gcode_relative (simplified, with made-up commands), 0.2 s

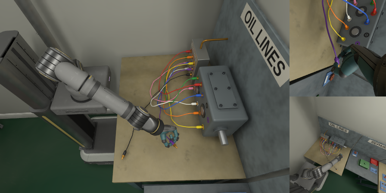R 507 -319 121, 29 -65 -70, 77 59 -23, 3, tips 15 28 90, 15 49 91, 5 38 53. Base. Camera 431 -516 810, -5 54 -84, 100 -1 -7

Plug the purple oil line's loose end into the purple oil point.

G91 G1 X16.4 Y20.3 Z17.2 A-1.6 B2.8 C9.6 S0.0
